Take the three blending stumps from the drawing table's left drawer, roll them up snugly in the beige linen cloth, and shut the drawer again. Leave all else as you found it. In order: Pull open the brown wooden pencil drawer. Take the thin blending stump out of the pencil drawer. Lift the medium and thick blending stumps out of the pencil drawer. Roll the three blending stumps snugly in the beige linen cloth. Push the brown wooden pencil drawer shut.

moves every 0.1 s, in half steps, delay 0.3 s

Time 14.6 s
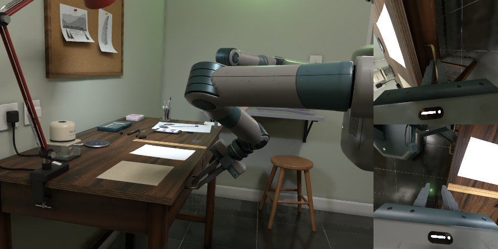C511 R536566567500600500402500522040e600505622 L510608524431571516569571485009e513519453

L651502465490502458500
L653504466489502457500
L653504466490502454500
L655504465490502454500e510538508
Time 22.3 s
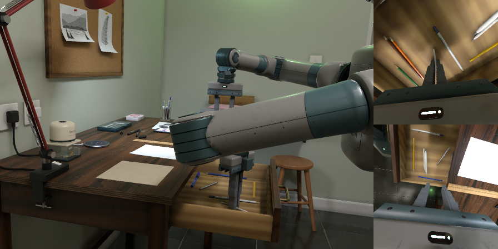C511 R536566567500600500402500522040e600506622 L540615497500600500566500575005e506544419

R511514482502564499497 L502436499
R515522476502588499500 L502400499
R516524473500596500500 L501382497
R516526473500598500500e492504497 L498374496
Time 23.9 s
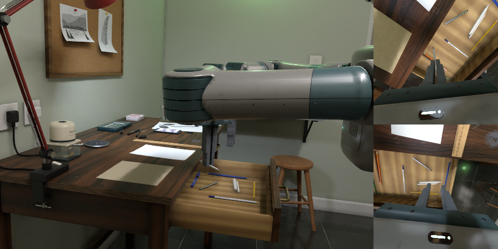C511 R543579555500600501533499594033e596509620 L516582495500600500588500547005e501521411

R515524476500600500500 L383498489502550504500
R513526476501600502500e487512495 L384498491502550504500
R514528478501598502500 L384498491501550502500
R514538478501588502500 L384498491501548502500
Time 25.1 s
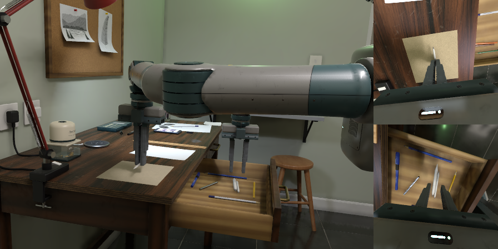C511 R549603545501600500599499489033e591523618 L467582492499600500597501478005e501518413

R497514499 L502512499501500497504
R496530500501498502500 L500524500
R495540498 L500532500
R497540497e496516495 L499528498
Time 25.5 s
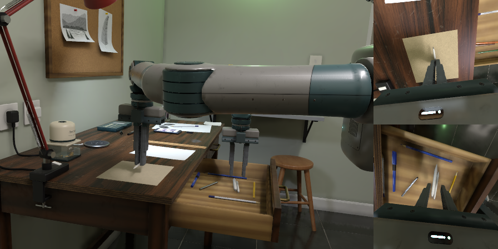C511 R550605545501600500599499489033e591524618 L467582492499600500597501478005e501518413

R498536496 L501518497
R501532497 L504506498500500500510
R502522499 L504502498500500500507
R502510499500500500494 L502498499
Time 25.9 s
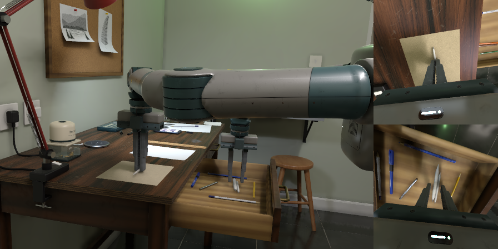C511 R549612545500600500600500490033e590527617 L467587492500600500597500477005e501521414

L501494497
R501498497500500500494 L500490496
R501498497501500502494 L504472485
R501498497501500502494 L510456469500500500504
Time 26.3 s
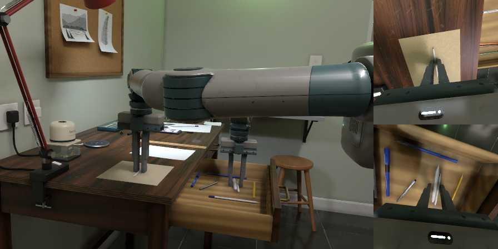C511 R549616545500600500600500490027e590529616 L467588492501600500597500477012e501521414

R502498499500500500495 L519458436
R502498499500500500500 L528472406500500500506
L532488382
L535494374499500498503e509500371
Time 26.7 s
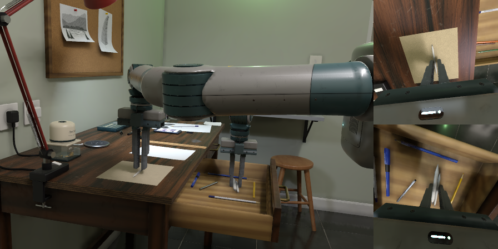C511 R549616545500600500600500490020e590529616 L468583490500600500597500477016e501519412

R501498497500500500506 L537496373499500498500
L537496378
L528496412
hold
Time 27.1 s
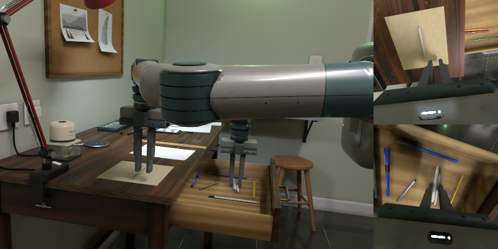C511 R549616545500600500600500490020e590529616 L473581471500600500597500478021e501519393

L508498483
hold
hold
L501498497
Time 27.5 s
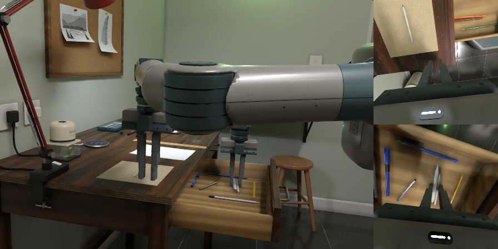C511 R549615545500600500600500490020e590529616 L477581458500600500597500477021e504519377

R502480499
R502450499
R500414500e501452508
R502388499e498436505
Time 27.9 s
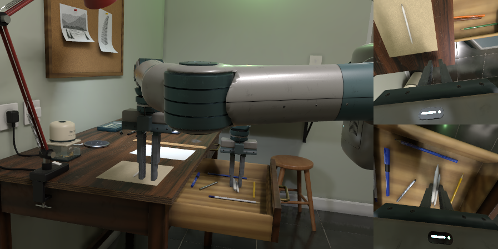C511 R549615545500600500600500490019e590529616 L477581458501600500597499478021e504519377

R499374498
R498372495
R487388486500488500500
R471412476502468499500
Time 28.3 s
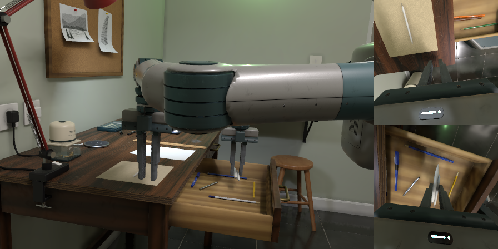C511 R549602545499600500600501490019e591523618 L477581458501600500597499478021e504518377

R455440463502442499500
R438466451502422499500
R426484443500410500500
R420494440500404500500e411496444
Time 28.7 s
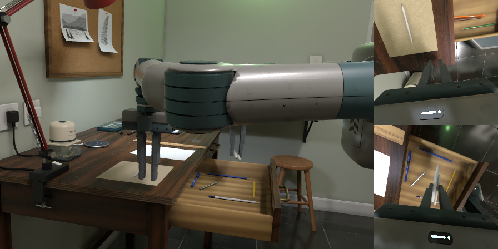C511 R546585543499600500600501500019e589513617 L477581458501600500597499478021e504518377

R418498436500402500500e413494438
R418498436500402500500
R418500436499402503500
R416498437499402503500
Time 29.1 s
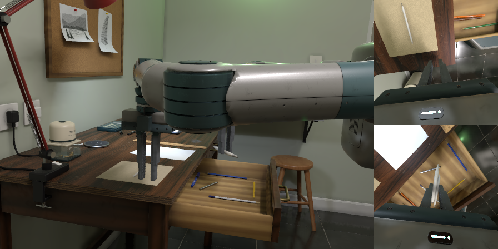C511 R534582534500600500587499548019e575511610 L476581458501600500597499478021e504518377

R416498437499402503500
R416500437501402502500
R418500436501402502500
R418500436501402502500e437498423 Le499500503
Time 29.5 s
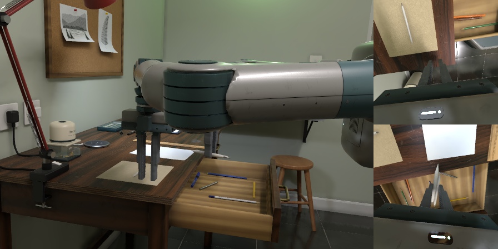C511 R520582524500600500548500588019e562511599 L477581458501600500597499478021e504518377

R418498436500400500500
R416498437500400500500
R416498437498402501500
R416498437499402503500
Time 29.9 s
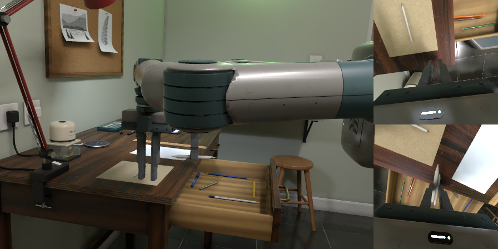C511 R506582513500600500494500600019e551511587 L477581458501600500597499478021e504518377

R417500439499402503500
R417500439499400503500e452504410
R419500438499402503500e456502403
R418498436499402503500e460502402
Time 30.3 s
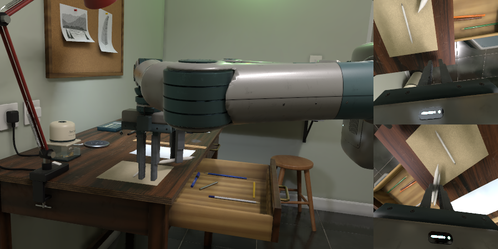C511 R492582503501600500442501581019e542511574 L477581458501600500597499478021e504518377

R432498447500418504500e468504416
R457498467500448504500e482502445
hold
hold
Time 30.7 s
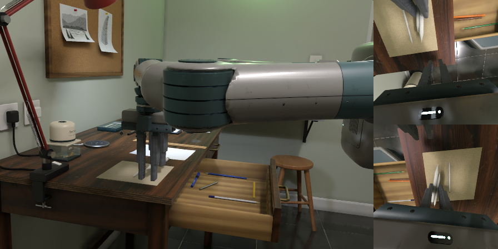C511 R478582492501600500407501538019e535511558 L477581458501600500597499478021e504517377

R502498504500498500500
hold
R503498501
hold
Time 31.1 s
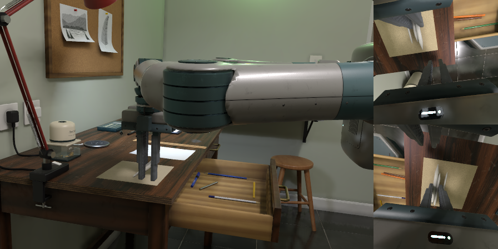C511 R474582489500600500403500523019e532511552 L477581458501600500597499477021e504518377

R503500501
R503510503
R504522505
R503528503
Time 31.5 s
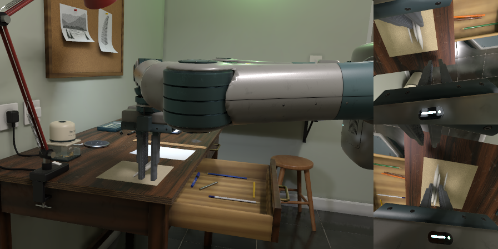C511 R474582489500600500403500522019e532511552 L477581458501600500597499478021e504518377

R503526503
R503518501
R503508501500500500510
R503500501500500500506
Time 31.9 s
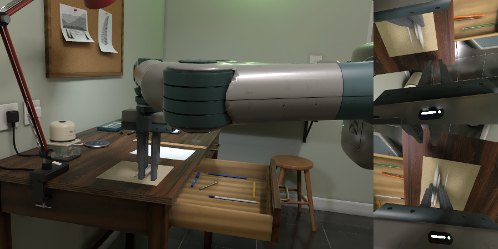C511 R474586490500600500403500522019e532513552 L477581458501600500597499478021e504518377

hold
hold
hold
R502496499
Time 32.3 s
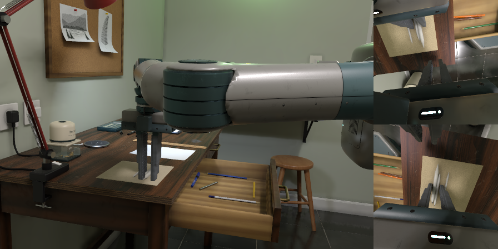C511 R475588490500600500403500522025e532515552 L477581458501600500597499478021e504518377

R503492501
R503474503
R509460509 L502498505
R529464531 L509502529
R551480554500500500496 L515508557
R570498576e537500595 L521512580
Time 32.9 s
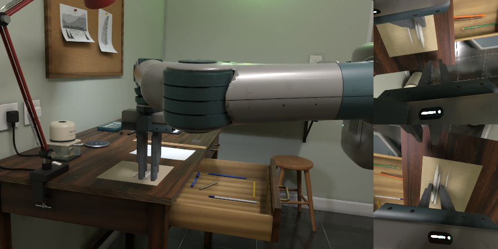C511 R475586490500600500403500522025e533513553 L476581458501600500597499478021e504518377

R572504582e545500598 L521512585
R554504561 L517508562501500502500
R532502532
L504500509
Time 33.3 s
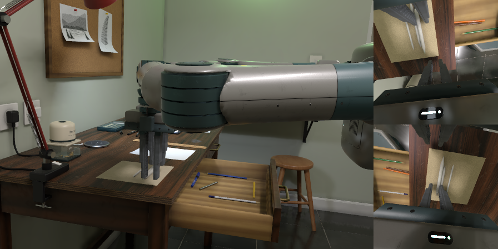C511 R481583497500600501403500522021e536512562 L478582465501600500597499477021e503519383

hold
hold
hold
hold
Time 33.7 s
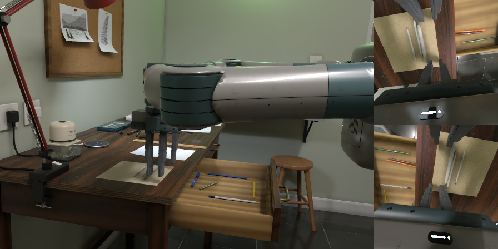C511 R487583504500600500403500522021e540512571 L480583472500600500597500478021e502519390

hold
R503498501 L503496501
R503498503
hold
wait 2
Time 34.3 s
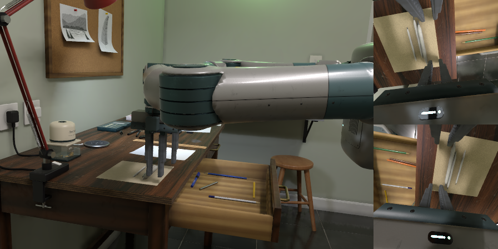C511 R488583505500600500403500522021e540512571 L480583472500600501597500478021e502519390

hold
R501512497498500501500 L502514499
R500526496 L501528497498500501500
R500530496 L501534497
R499526498 L500526500
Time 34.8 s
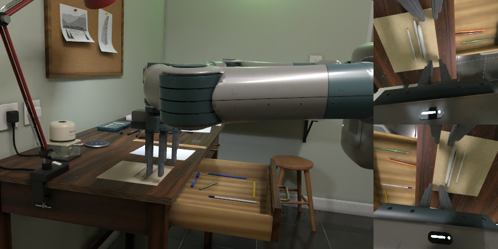C511 R488583505500600500403500522021e540512571 L480583473500600501597500477021e502519390

L502514499
hold
hold
hold
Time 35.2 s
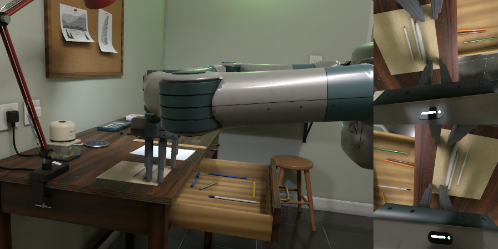C511 R487588504500600500403500522021e540514571 L480588472500600500597500477021e502522390

R500502500500502500496 L500504500500500500496
R498502501500502500492 L498504501500500500492
R496502502 L496504502
R496502502500500500497 L496504502500500500497
R496502502 L496504502
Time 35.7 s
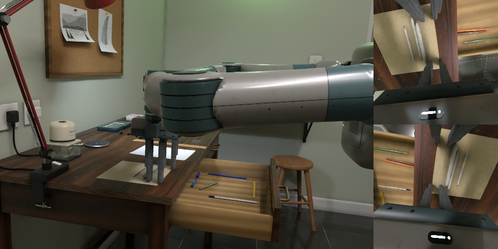C511 R487588504500600500403500523017e540515571 L480588472500600500597500477017e502522390

R496502502500500500497 L496504500500500500497
R496502502 L494504501
R495502502500500500497 L494504501500500500497
hold
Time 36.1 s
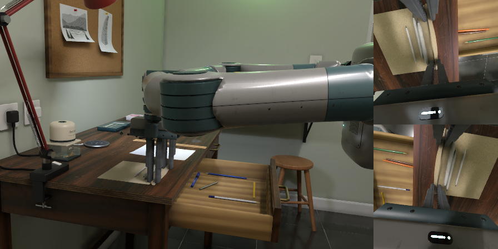C511 R487588504500600500403500523011e540515570 L479588473500600500597500477010e502522391

R495502502 L496504502
L496504502
R496502502 L496504502
R496502502
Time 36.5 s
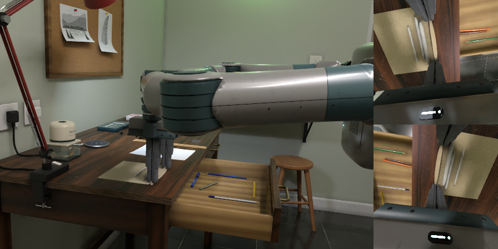C511 R486588505500600500403500523002e540515570 L478588473500600500597500477002e502522391

L498504501
hold
hold
hold
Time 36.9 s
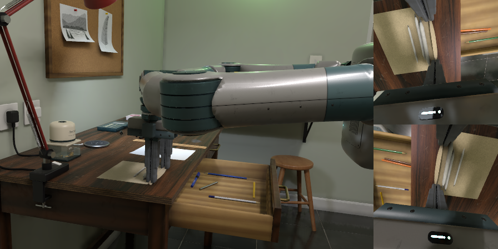C511 R485588505500600500403500523002e540515570 L478588473500600500597500477002e502522391

R498488501499500492500 L498490501498500490500
R493476503496500482500 L494476501496500482500
R485468505494500472500 L484468503494500472500
R478468505492500468500 L476466506493500470500
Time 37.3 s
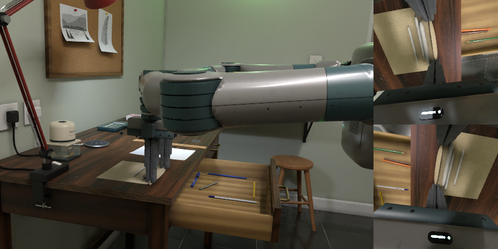C511 R485588505500600500403500523002e540515570 L477588473500600500597500477002e502522392

R472478506492500468500 L471478509492500468500
R467488509492500468500 L467488509492500468500
R467498509493500470500 L467496509491500471500
R467504509494500472500 L468502508492500473500
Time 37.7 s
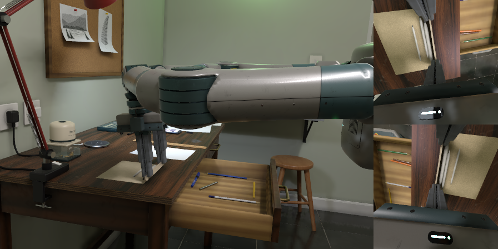C511 R482584506516599496404516522002e537514565 L474584474516599496596484478002e501520398

R472508506496500476500 L472508506494500476500
R478510505496500482500 L478510505495500480500
R488506503499500487500 L488508503
R495500502500500496510 L495502502498500495510
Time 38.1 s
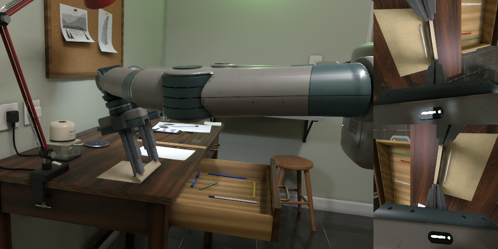C511 R476584507533594491408534521002e532516551 L468583475533594492592466479002e501520413

R498494501502500499509 L498496501498500501509
R496490502502500504500 L496490500499500503500
R490484502504500514500 L490484502502502514500
R483478506507500525500 L482476504505500526500
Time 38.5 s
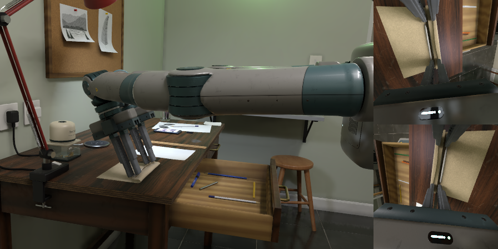C511 R473585508540591490411541521012e529518537 L466585476540591491589459480011e503520425

R469474510508500538500 L468474506508500538500
R455474512509500544500e514464564 L454474510511500543500e490470443
R437482515510500546500 L435482516512500545500
R422492518509500544510 L421494518511500543510
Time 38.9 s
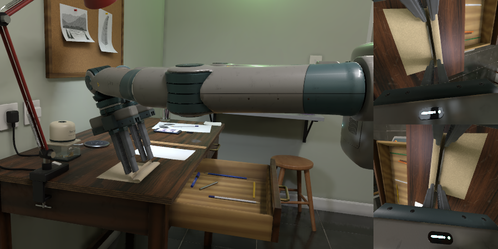C511 R470582508532594493408533522011e529516540 L463583476532594492592467479011e502519422

R417510520507500534500 L415510521509500535500
R421522520504500523500 L421522518506500524500
R447522513503500512500 L446522511
hold
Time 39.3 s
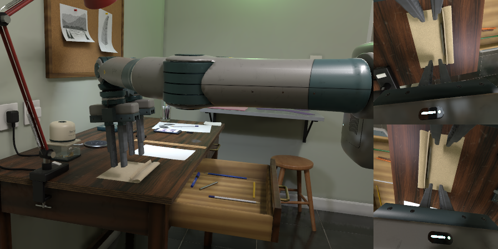C511 R460580511508600498403508523021e532510549 L452580479508600498597492478021e501514414

hold
hold
R503498501
hold
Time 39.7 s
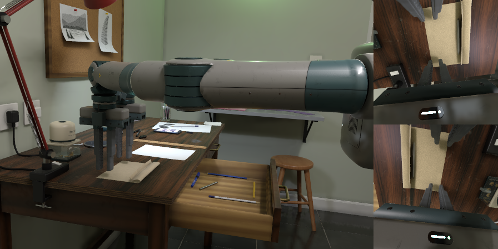C511 R451583513501600500403501523021e530512544 L443584481501600500597499477021e502516418

hold
hold
hold
hold
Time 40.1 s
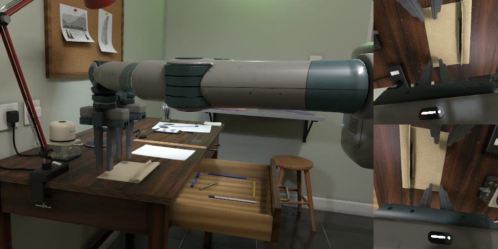C511 R451583513500600500403500523021e530512544 L443584481500600500597500477021e502516418

R504512498 L503512501
R504524498 L503524501501500502500
R504530498 L504530500
R504524500 L504524498
R504514500 L504514498
R504506500499500503500
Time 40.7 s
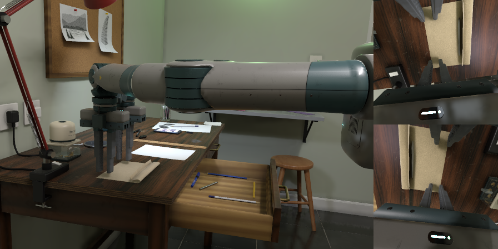C511 R451586513500600500403500523021e530513544 L443586481500600500597500477021e502517418

hold
R503502501500500500496 L502502499500500500496
R504502500 L504502498
R506502499500500500497 L506502499500500500497
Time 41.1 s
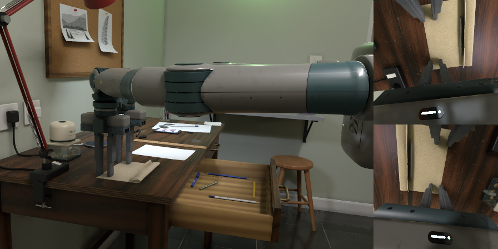C511 R451588513500600500403500523021e530515545 L443588481499600500597501477021e502518418

hold
R508502499500500500496 L508502499500500500496
R508502499 L508502499
R508502499500498500497 L507502497500500500497
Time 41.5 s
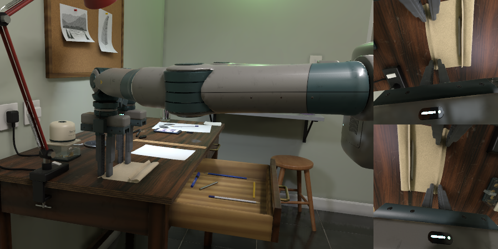C511 R451588513500600500403500523014e531515545 L444588481499600500597501477014e502519417

R508502499 L507502497
R508502499500500500497 L508502499499500498497
R510502498 L510502498
L510502498
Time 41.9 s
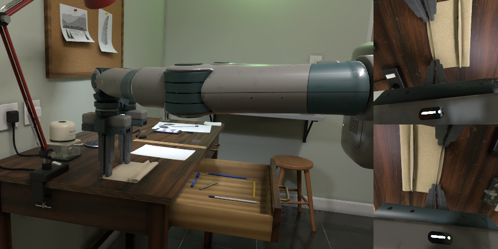C511 R452588513499600500403499523004e531515546 L444588481499600500597501477004e502519416

R508502499 L510502498
R508502499
hold
R506502499
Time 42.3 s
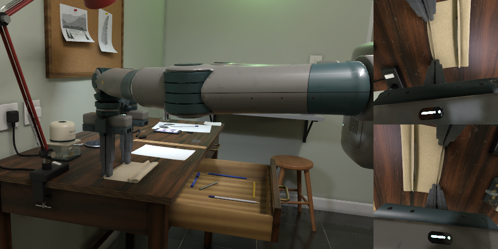C511 R453588512499600500403499523002e531515547 L445588480500600500597500477002e501519416

hold
hold
R508478499502500510500e508480527 L510478498502500510500
R516454497505500520500 L516454497505500522500e495476436
R531434495508500532500 L532434492508500532500
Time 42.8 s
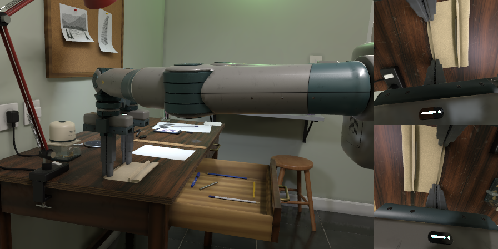C511 R453588512499600500403499523002e531515548 L446588480500600500597500477002e501519415

R548426489508500538500 L548426489510500537500
R564436486508500542500 L563436485510500542500
R576452483509500544500 L576450483511500543500
R588472480509498544500 L588472480511500543500
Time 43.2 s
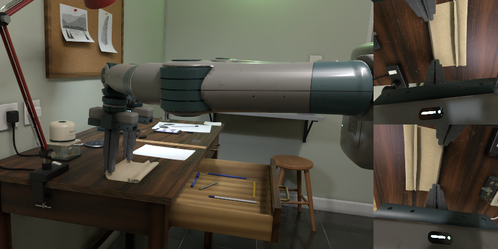C511 R455583512490599503403490523002e534510556 L447583480490599502597510477002e501516407

R596490479510498546500 L596490479512502545500
R598510478509500544500 L597512476512500545500
R594524479511500543500 L593526478511500543500
R584536482509500540500 L583536480509500540500
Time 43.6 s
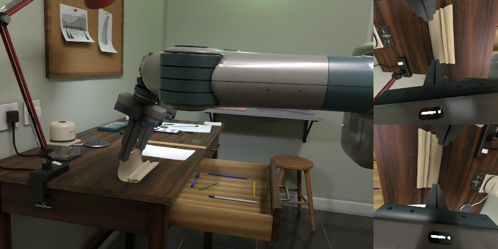C511 R466574509465593508409464521002e541502571 L458574477465593508591535479002e502512389

R571542483508500536500 L571542483508500536500
R557538485506500528500 L558538487507500530500e504546498
R545530488505500522500 L546530490505500522500
R532516492505502515500 L532518494502500514500
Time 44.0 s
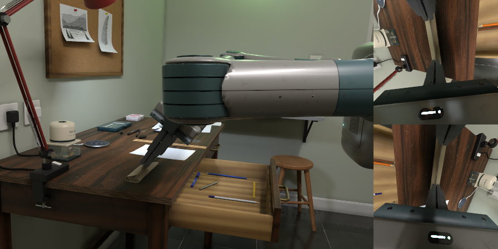C511 R481577506443581513421441518002e544505577 L473577474443581514579559482002e503517380

R520506495501502508510 L520506495501500508510
R514496498 L514496496
R512490497501500502510 L512490497500500500514
R509480496502498510500e496492495 L511480500502500510500
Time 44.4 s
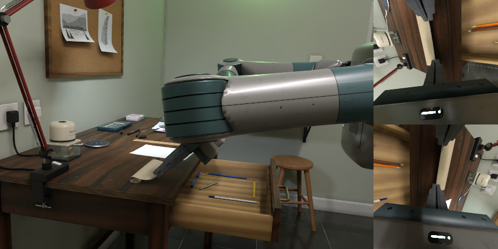C511 R489583504432572515430430516002e543512575 L482583472432571516570570484002e504524380

R506468495504496524518e492496488 L508468503506502524518
R485462491506492537500e493502490 L491462513512506536500
R458462490503488545518 L465462525516512541518
R433466488501484546500 L445466534519516542500
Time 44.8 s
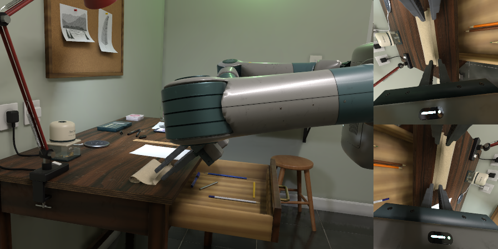C511 R491582503430570516432428516017e542513574 L483582471430570517568572484016e504524380

R423468489501482546517 L434468539519518542518e509516476
R420468488502482548500 L432470539519520542500e511518475
R421468485502480548500 L433468541520520544500e510520478
R440476490501484537500 L449476532516518535500e509518481
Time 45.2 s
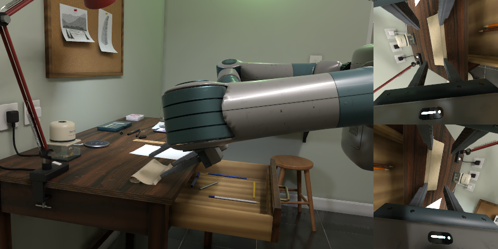C511 R486576502415552513449415511053e542514573 L479576475419552526551585488052e504527380

R466486493 Le507516486
hold
R499496498500498504500
L501496502
